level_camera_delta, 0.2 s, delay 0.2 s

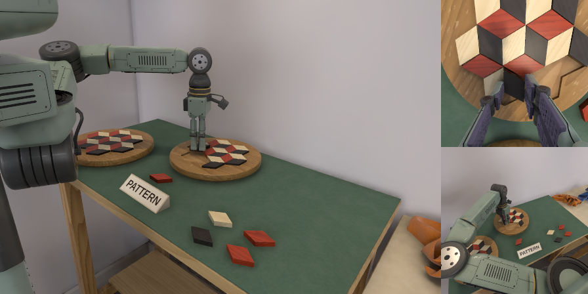R -54 356 893, 0 100 0, -17 0 -99, 33. Base. Camera 1270, 1 38 92, 100 -3 0

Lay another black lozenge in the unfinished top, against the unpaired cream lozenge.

R504504501500500500492 B500500500
